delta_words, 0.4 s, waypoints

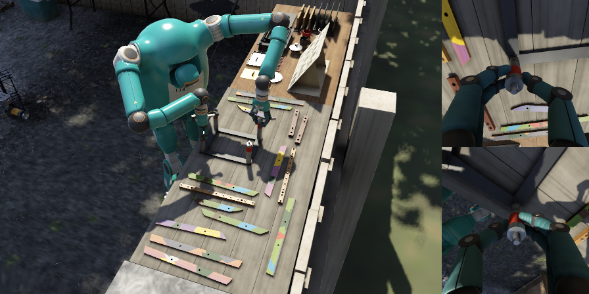R -122 1304 1459, -3 100 -1, 28 0 -96, 13, tips 0 -17 145, 12 13 146, -12 15 146. L 163 1301 1543, -3 100 -3, -86 0 50, 13, tips 0 16 144, 12 -14 146, -12 -14 145. Base. Camera 2134, -2 69 73, 100 2 0

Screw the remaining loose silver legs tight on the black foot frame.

R up 1 near 1 tipaway 0 close 13t500531483i500480491m500476488 L right 1 up 1 cw 22 tipright 1 close 13t500470483i500523489m500522490 B500500500
